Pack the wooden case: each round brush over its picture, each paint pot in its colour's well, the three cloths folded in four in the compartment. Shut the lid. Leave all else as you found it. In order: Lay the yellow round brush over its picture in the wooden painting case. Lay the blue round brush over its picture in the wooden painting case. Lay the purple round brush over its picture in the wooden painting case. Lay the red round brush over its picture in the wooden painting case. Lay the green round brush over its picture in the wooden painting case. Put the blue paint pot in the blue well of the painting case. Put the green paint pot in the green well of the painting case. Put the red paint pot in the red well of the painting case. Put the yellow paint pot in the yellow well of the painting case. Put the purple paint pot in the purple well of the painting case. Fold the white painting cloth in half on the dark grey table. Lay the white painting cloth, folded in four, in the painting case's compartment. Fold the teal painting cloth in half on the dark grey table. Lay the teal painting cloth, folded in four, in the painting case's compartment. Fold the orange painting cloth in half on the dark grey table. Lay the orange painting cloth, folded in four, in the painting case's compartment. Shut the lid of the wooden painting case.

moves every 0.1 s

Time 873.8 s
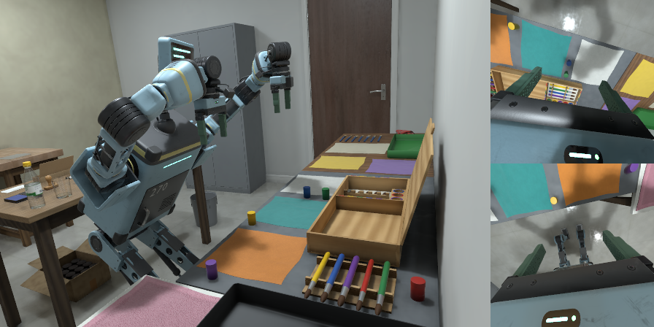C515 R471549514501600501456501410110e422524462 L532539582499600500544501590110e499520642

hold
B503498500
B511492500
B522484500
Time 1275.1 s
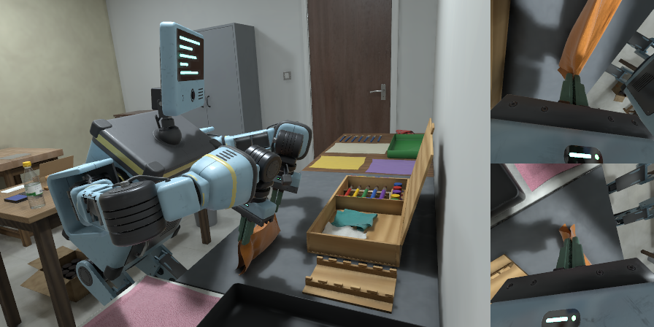C515 R489604447473595513429471564003e445556389 L511604493473595513407471521002e534560563

hold
hold
hold
hold
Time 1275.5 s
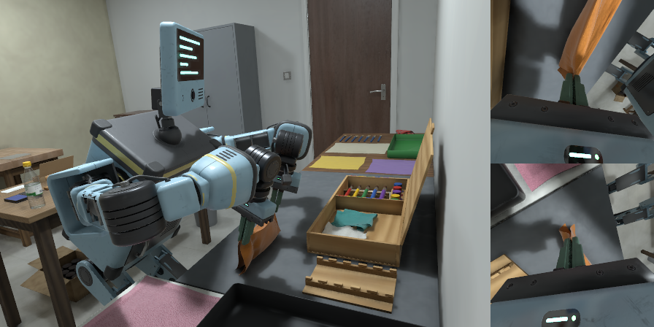C515 R489604447473595513429471564003e445556389 L511604493473595513407471521002e534560563

R502501499 L502501499
R504502498500500498500 L504502498499500499500
R508503496499500496500 L508503497499500496500
R512504495498500495500 L512504495498500495500
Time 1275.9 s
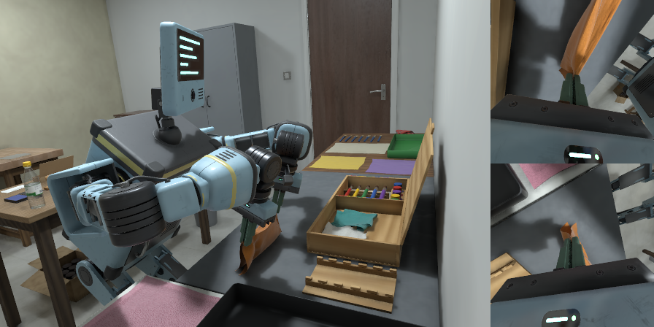C515 R491605446476596512428474564003e445556389 L513605493475596512406473521002e534560562

R513505494498500495500 L513505494498500495500e500498500
R513506494498500496500e501497500 L513506494498500496500e500498499
R512505494498500496500e501496501 L512505494498500496500e500500499
R512505495498500496500 L512506495499500497500e500501499
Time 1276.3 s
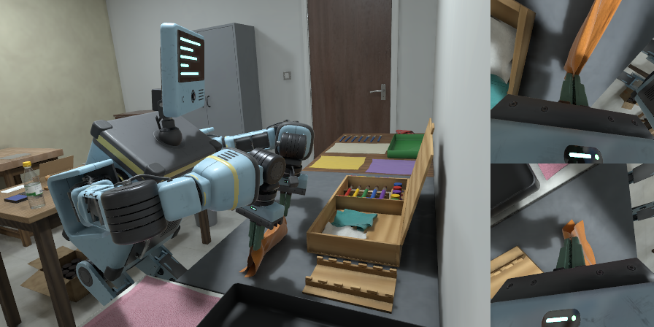C515 R496607443481598510427480565003e446556390 L518607490481598509405479522002e534559562

R511509496 L511508496
R511509495500500500500 L510508495
R509509496 L509509495
R508509496501500501500 L509510496500500501500
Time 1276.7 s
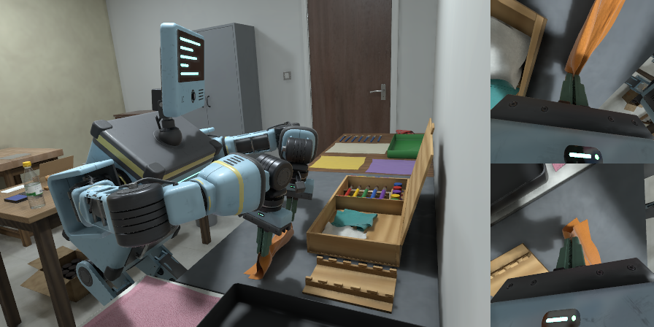C515 R501611441483598509426482565003e448558391 L523611487483598508404481522002e534561560

R507510497501500502500 L508510497501500502500
R507511497501500502500 L507511498501500502500
R506512498501500502500 L505512498501500502500
R505512498501500503500 L504512498501500502500
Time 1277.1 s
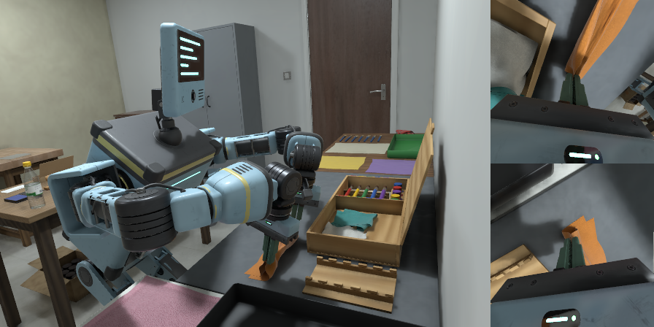C515 R504616439480597510427478564003e450561392 L526616486480597510405478521002e534564558

R504511498 L504511498501500502500
R503509499501500502500 L504509498501500502500
R502507499 L502507499
R501504499 L501504500500500501500
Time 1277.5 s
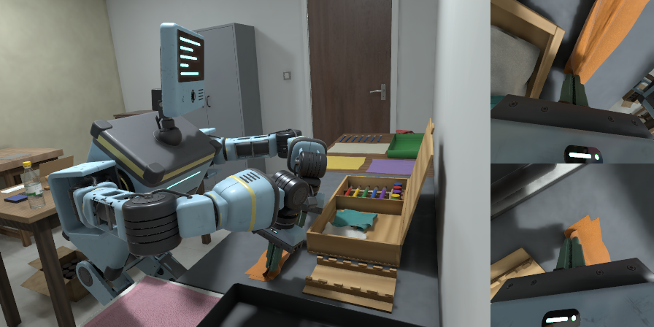C515 R505620439477597512427475564003e452564393 L527620485477597511406475521002e534567556

L500502500
hold
R500500500
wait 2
R500498500 L500497500
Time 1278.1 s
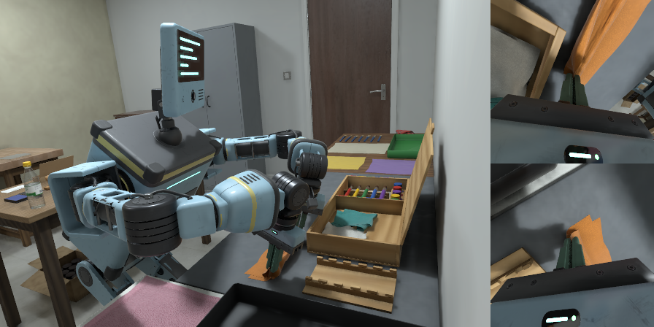C515 R506620439477597512427475564003e452564393 L527621485476597511406474521002e534567556

R499494501499500499500 L499494500500500499500
R498489501499500498500 L498489501499500497500
R498485501499500497500 L498484501499500496500
R497481501498500496500 L497480501498500496500
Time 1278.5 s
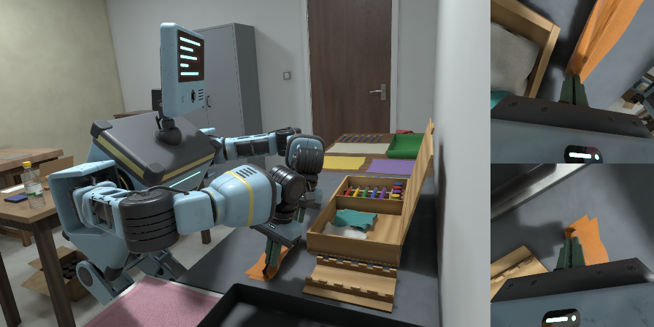C515 R505616439480597510427478564003e450561393 L527616486480597510405478521002e534565557

R496479502497500496500 L496479502498500496500
R493479503497500496500 L494479503498500496500
R491480504498500495500 L491480504498500495500
R489481504498500495500e491484496 L489481505498500495500
